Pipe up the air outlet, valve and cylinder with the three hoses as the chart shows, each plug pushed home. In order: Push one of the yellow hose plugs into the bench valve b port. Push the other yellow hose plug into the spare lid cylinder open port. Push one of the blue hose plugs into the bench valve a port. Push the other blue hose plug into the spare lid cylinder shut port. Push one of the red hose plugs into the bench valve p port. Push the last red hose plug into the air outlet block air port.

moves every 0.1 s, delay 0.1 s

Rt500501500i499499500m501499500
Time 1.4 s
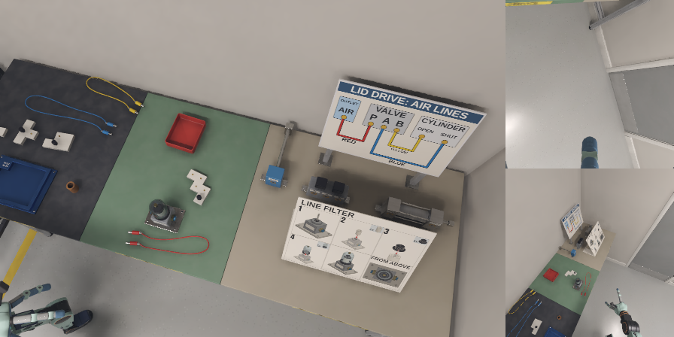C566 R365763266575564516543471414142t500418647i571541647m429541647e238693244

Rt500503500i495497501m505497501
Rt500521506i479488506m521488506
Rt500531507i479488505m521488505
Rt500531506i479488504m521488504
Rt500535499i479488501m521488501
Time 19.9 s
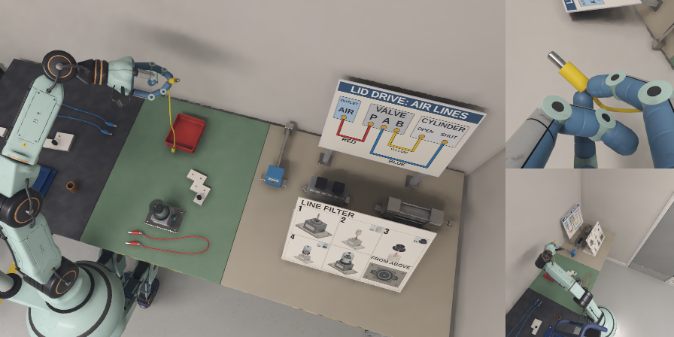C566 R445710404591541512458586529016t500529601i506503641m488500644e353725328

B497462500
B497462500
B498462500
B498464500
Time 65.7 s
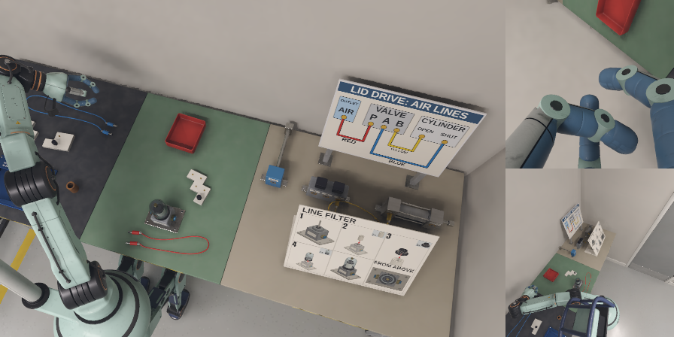C566 R365767434576564511442559556026t500528602i515509646m485508646e348738347

B501511500
B500509500
B500508500
B500507500
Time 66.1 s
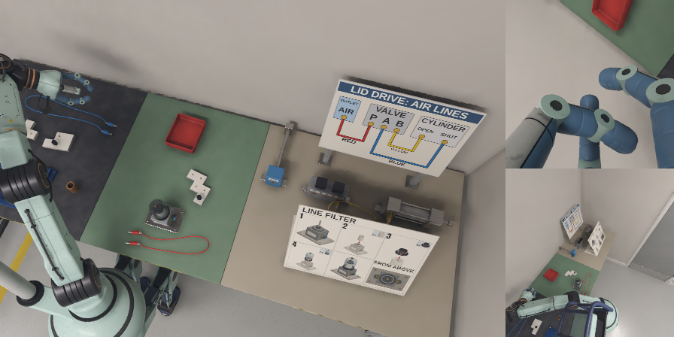C566 R361767435576564511442559556026t500528602i515509646m485508646e345738348

B500505500
B500503500
hold
hold
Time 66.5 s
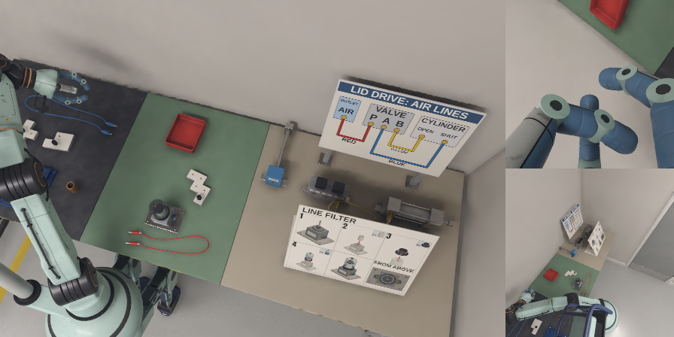C566 R359767436576564511442559556026t500528602i515509646m485508646e342738349

hold
R496510503498500502500
R490523506495499505500
R485535509493498507500
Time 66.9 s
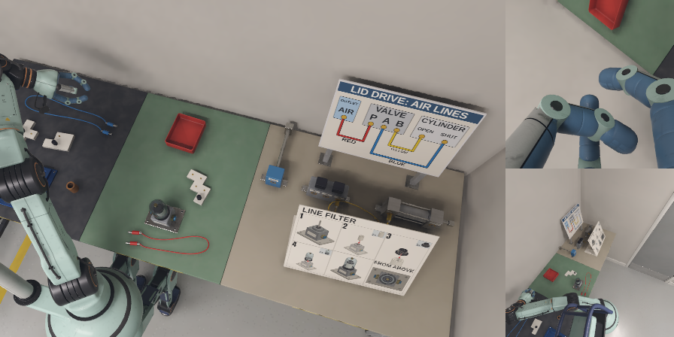C566 R358771436574566510440559555026t500528602i515509646m485508646e342740351

R482543509492498509500
R481547508491499510500
R481549508491499510500
R480551508491498511500
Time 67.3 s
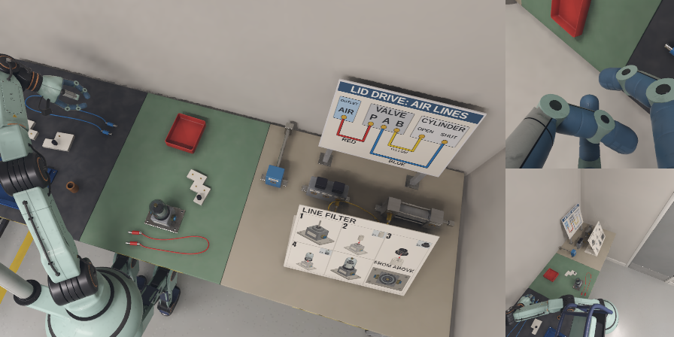C566 R350790440565576502432557546026t500528602i515509646m485508646e339748359

R479551507491498511500
R479549507491498511500
R479549508491498512500
R482545507492498511500
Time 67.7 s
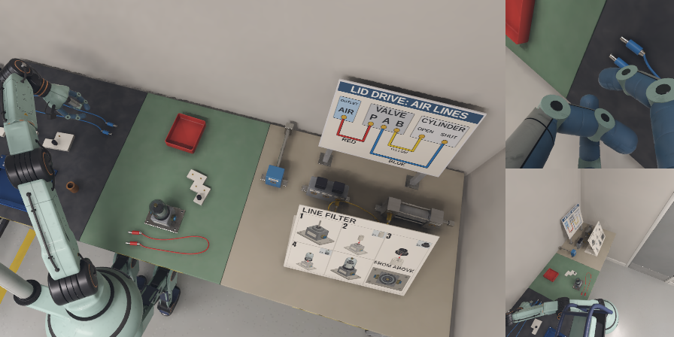C566 R340813443552585492422551536026t500528602i515509646m485508646e336759367

R485538505493498509500
R491528502496499506500
R496520500498500503500
R499509500
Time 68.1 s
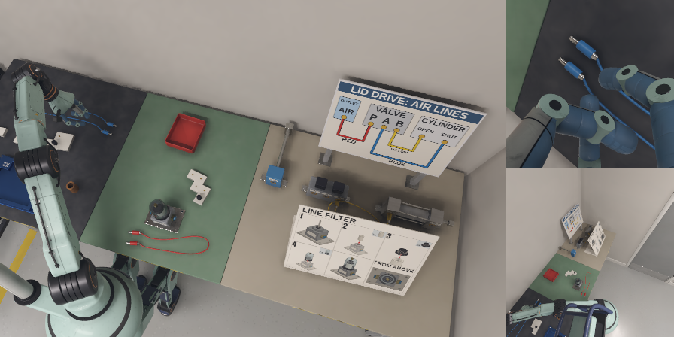C566 R334827445543589486416545531026t500528602i515509646m485508646e335766371

hold
R500500500
hold
R501501500
R507506499
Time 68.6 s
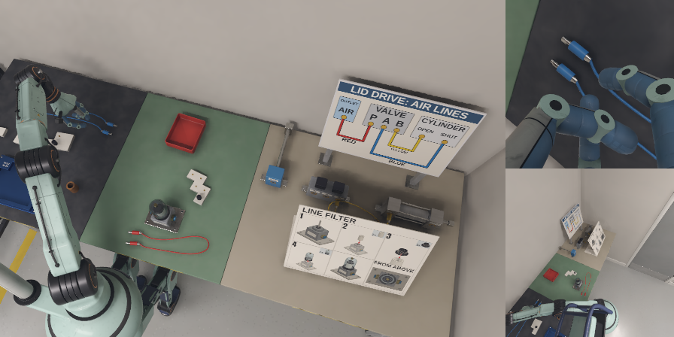C566 R334829445542590485416544531026t500528602i515509646m485508646e335766372

R514511498
R518517497
R518523497
R514526498
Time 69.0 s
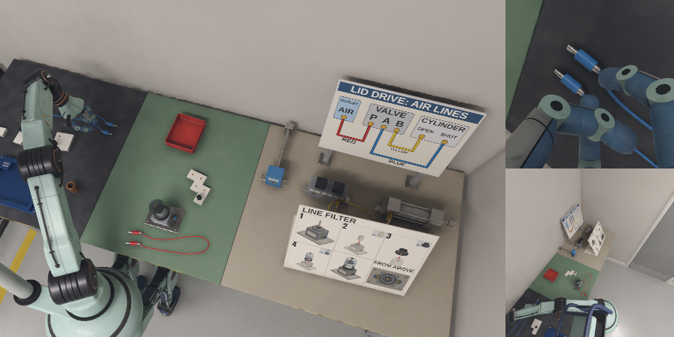C566 R340836444542590485416544531026t500528602i515509646m485508646e338764371

R509526498
R505523499
R502519500
R501513500
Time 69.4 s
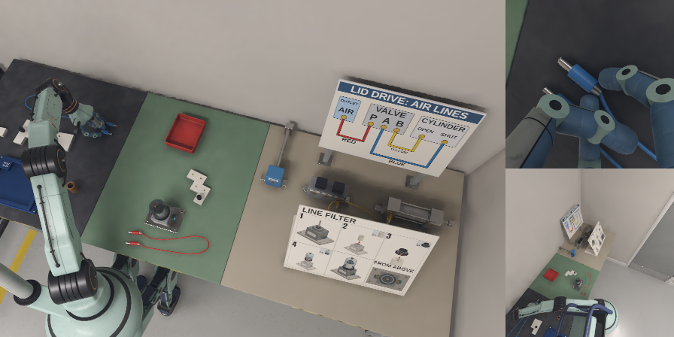C566 R344846443542590485416544531025t500528602i515507645m486507645e340765372

R501513499i501504503m499504503
R502512499i501508504m499509504
Ri499512504m500514504
Ri499517505m500519505
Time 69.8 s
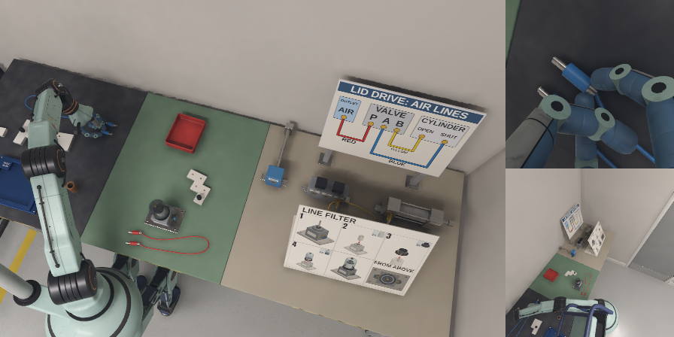C566 R343847443542590486416544531021t500528602i513503644m487502644e340766373

Rt500500499i501519505m498520505
R502512500t500500498i503520505m497520505
hold
Ri492496500m509497500
